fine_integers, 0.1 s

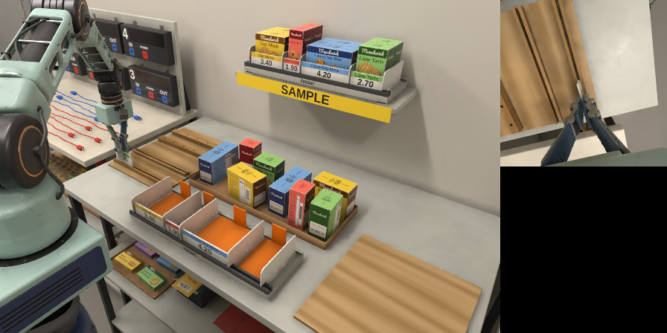R 485 439 56, -1 0 -100, -100 -1 1, 3. Base. Camera -111 -559 665, 67 52 -52, 61 -79 -1
48542,43852,5636,22248,-22118,-106,302,0,0,0

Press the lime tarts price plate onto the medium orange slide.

48360,43238,8536,22237,-22114,-109,0,-1,22,-1
